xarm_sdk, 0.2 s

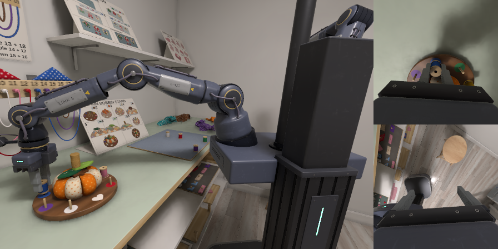R 407 -367 372, 0 0 -100, 0 -100 0, 110. L -48 812 56, 0 0 -100, 100 -3 0, 25. Base. Camera -573 421 378, 97 -12 -23, -11 -99 3
right.set_servo_cartesian([407.3, -366.5, 372.2, 179.9, 0.1, 0.0])
right.set_gripper_position(850)
left.set_servo_cartesian([-48.4, 811.9, 56.2, -180.0, -0.2, 88.0])
left.set_gripper_position(192)
base.move(0.0, 0.0, 0.0)

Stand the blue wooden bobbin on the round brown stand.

right.set_servo_cartesian([407.3, -366.6, 372.2, 180.0, 0.1, 0.0])
left.set_servo_cartesian([-48.9, 811.7, 45.1, -179.9, -0.3, 88.2])
left.set_gripper_position(0)
base.move(0.0, 0.1, 0.0)
